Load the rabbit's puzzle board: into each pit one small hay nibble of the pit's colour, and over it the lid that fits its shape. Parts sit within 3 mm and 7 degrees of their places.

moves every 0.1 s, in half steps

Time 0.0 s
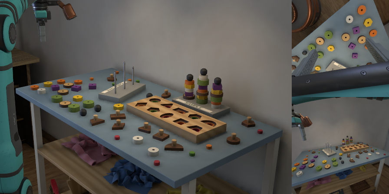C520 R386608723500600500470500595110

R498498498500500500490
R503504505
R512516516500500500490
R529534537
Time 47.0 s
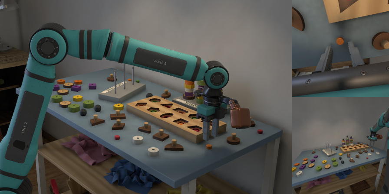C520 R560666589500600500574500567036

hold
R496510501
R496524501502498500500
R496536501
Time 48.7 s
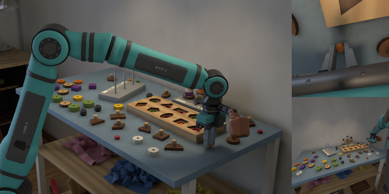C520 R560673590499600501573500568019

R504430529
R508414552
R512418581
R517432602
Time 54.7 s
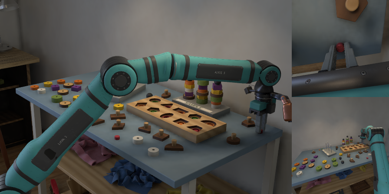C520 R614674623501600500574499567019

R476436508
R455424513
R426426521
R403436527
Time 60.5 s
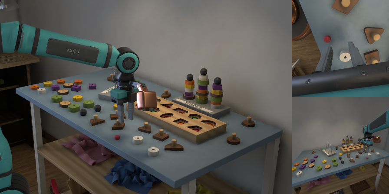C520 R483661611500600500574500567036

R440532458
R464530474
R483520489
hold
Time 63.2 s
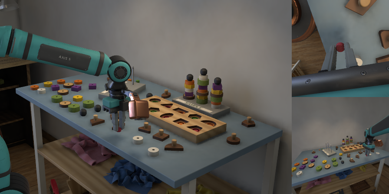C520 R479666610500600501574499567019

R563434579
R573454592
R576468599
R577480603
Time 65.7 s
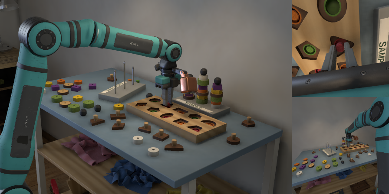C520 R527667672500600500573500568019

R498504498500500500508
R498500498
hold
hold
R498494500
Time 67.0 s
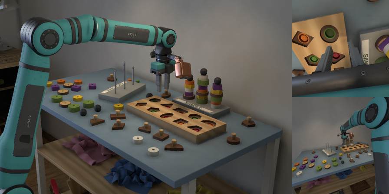C520 R521656691500600499573500568036

R466492626
R464494626
R464498626
R464498626
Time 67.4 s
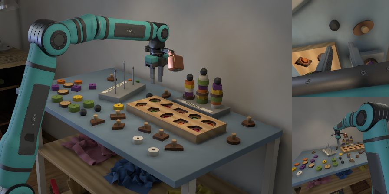C520 R515655713500600499573501568036

R464502626
R462504624
R461506623
R461506623
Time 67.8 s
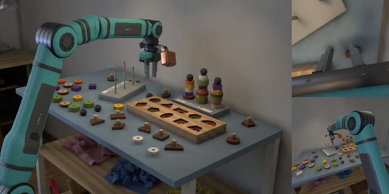C520 R509656736500600499573500568036

R459510623
R459512623
R457516621
R455518619
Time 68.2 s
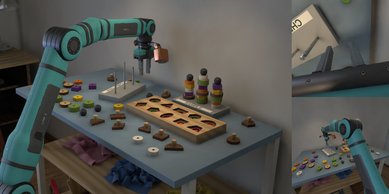C520 R502658757500600499573500568036

R456524611
R461530595
R471532568
R479530541
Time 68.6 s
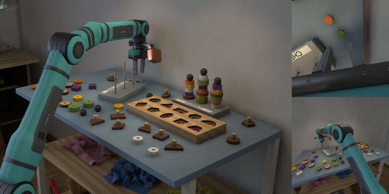C520 R495664775500600499573500568036

R489518517
hold
R498498500502500500500
hold
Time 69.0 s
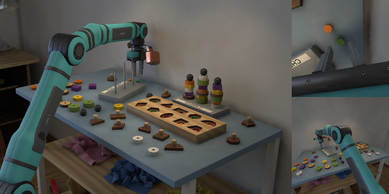C520 R493666777500600500573500568036

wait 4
R499496496
hold
hold
hold
R498508498
R498522498500502500500
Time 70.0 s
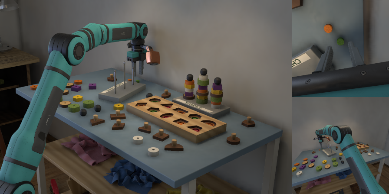C520 R493667777500600500573500568036

R500534498
R500536498
R499530496
R498520498
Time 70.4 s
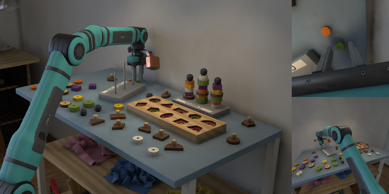C520 R494673777500600500574500567036

hold
R498502498
hold
R498496498500500500480
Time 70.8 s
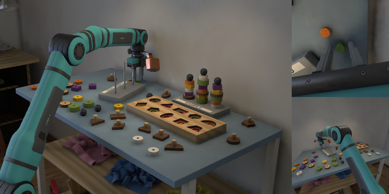C520 R493675777500600500574500567036

hold
hold
hold
R501488496
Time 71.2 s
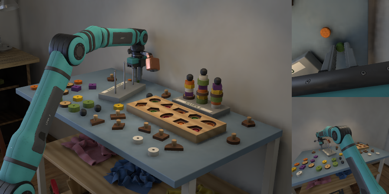C520 R493675777500600500574500567019

R501470494
R506446485
R515426470
R525420445
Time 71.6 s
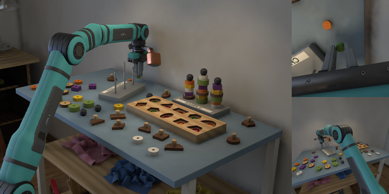C520 R495666774500600500574500567019

R533426416
R536442396
R537458382
R534472376
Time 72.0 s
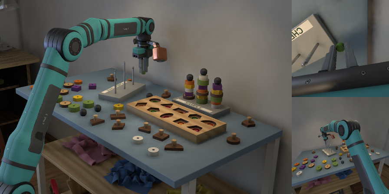C520 R502657757500600500574500567019

R532482373
R528486373
R526492370
R524496370
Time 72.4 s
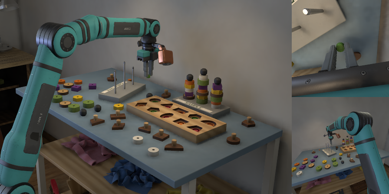C520 R507655735499600500574500567019

R522498370
R520500370
R516502369
R514506369
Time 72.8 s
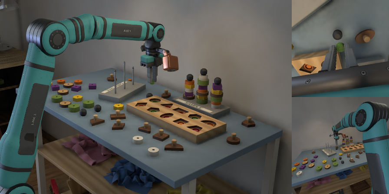C520 R511656713500600500574500567019

R512510368
R511516378
R507522392
R504528420
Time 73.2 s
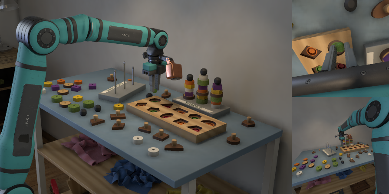C520 R513659692499600500574500567019

R502532450
R500528474
hold
hold
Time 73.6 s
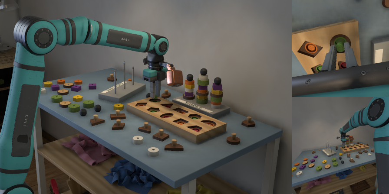C520 R514664688500600500574500567019

R498498498
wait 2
R498504498
R498510498502500500500
R500518498
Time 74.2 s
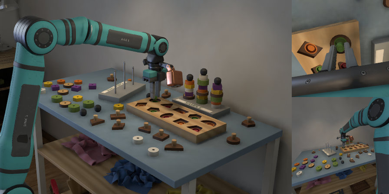C520 R514665688500600500574500567019

R500520498
R500518498
R498514498
R498508498
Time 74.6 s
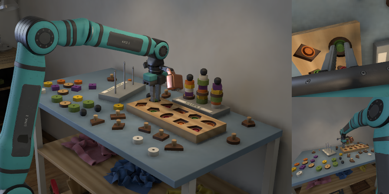C520 R514668688500600501574500567019

R498504498500500498510
R498500498500500498504
hold
hold
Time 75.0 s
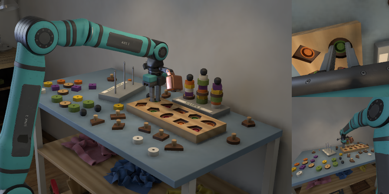C520 R514669688500600500574500567023

R498494500
R498478502
R499458508
R497434530
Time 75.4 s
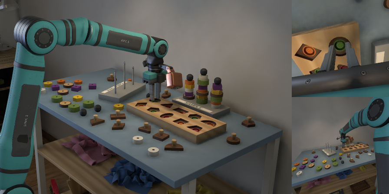C520 R514665689500600501574499567023

R495424556500500500513
R494428588
R493444610
R490464626
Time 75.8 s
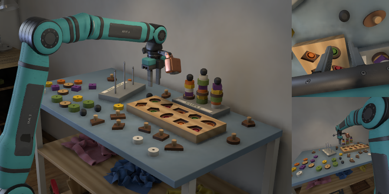C520 R513654704501600500574500567036

R490480632
R487490634
R483498633
R477504632
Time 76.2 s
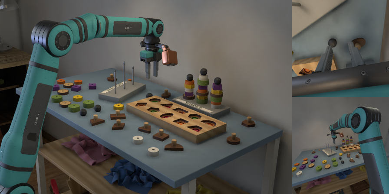C520 R510653728500600500574500567036

R473510631
R468512631
R460514627
R450516624
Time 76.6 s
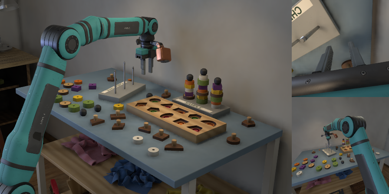C520 R504655751501600500574500567036

R445518621
R435520617
R428522610
R422526597
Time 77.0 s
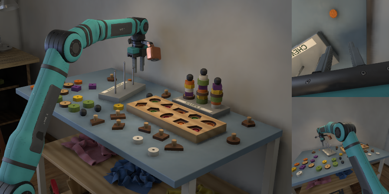C520 R493660771501600500574500567036

R425528579
R441532554
R461530530
R482520513
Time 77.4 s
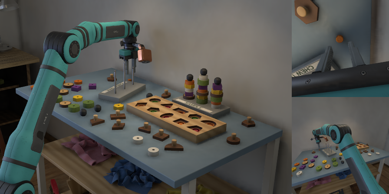C520 R483665781501600500574499567036

hold
hold
hold
R498510498500498502500
R498524498
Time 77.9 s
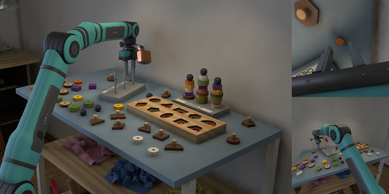C520 R483667781500600500574500568036

R498536498
R498536498
R498528498
R498520498
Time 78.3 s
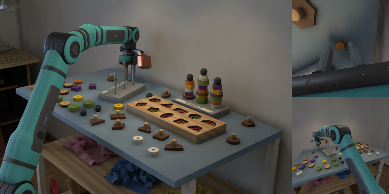C520 R483673781499600500573500568036

hold
hold
hold
R498496498500500500480
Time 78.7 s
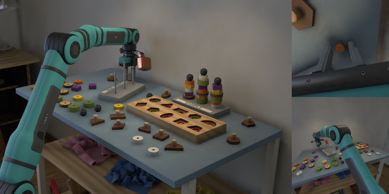C520 R483675781499600500573500568036

hold
hold
hold
R501486496
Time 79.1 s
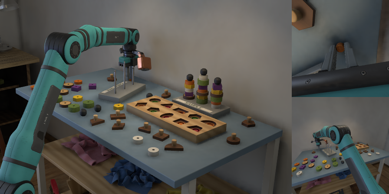C520 R483675781499600500573500568019

R503466494
R513440482502504500500
R530416466502508500500
R547410443500516500500
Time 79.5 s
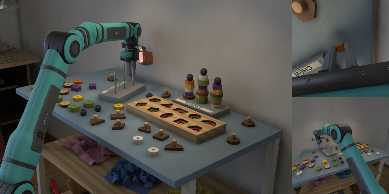C520 R486665778499600501575500566019

R563416423500528500500
R572432404500536500500
R572448392500540500500
R569462383498542500500
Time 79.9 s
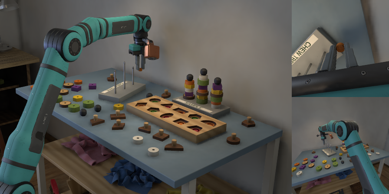C520 R498654762499600501587500548019

R564470376498542500500
R558478371498542500500
R553482369500542498500
R547486368500542498500
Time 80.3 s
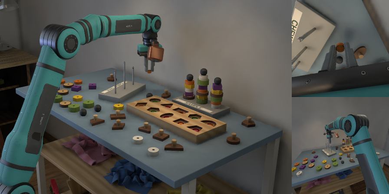C520 R509650740500600501597500524019

R543488365500542500500
R541492365498542500500
R541494365498542500500
R539496364498542500500
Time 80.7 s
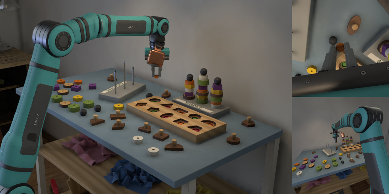C520 R517650717500600501600500499019

R537498364500540500500
R539500364500540500500
R539502364498542500500
R541506365498542500500
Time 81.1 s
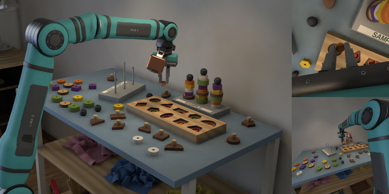C520 R524650694500600501597501474019

R543510365498542500500
R547514368500540500500
R549520370500540500500
R549532378498532500500
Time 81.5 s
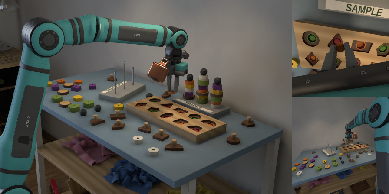C520 R533653671500600501587501451019

R547544392
R537550417
R524548447
R512536474
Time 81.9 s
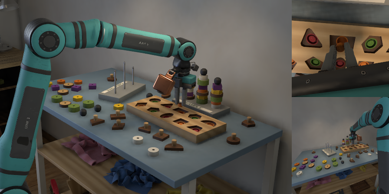C520 R539662658500600501585501447019

R504520490
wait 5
R498498500
hold
hold
R498504502500502498500
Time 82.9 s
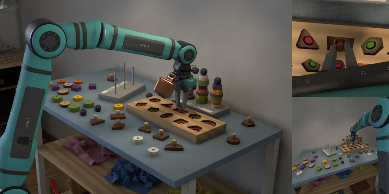C520 R540664657500600500585500447019

R498510502
R498518500
R498520500
R498520500
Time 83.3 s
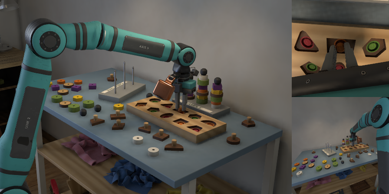C520 R540667657501600500584500446019

R500514500
R498510498
R498504498500500500510
R498500498500500500504
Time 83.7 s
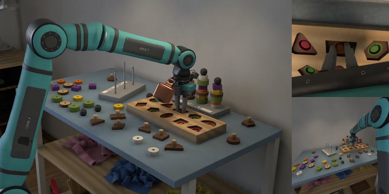C520 R540669657501600500584500446022

hold
hold
hold
hold
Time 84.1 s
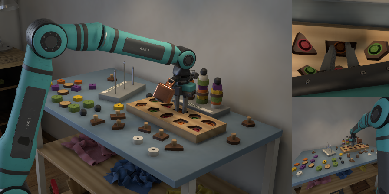C520 R540669657501600500584500446023

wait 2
R498494500
R496480497
R491460495500496500500
R476436486500484500500
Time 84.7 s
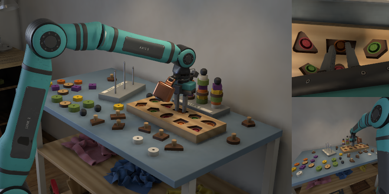C520 R539667657501600500585500447023

R457420477502470500513
R433424465502460500500
R413440458500456500500
R400466454500456500500
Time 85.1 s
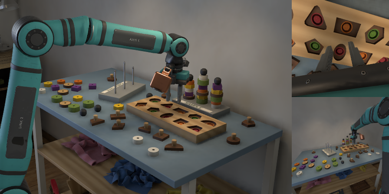C520 R529655652500600501594500465036

R394486455500456500500
R389504458500456500500
R389518460500456500500
R388526462498454500500
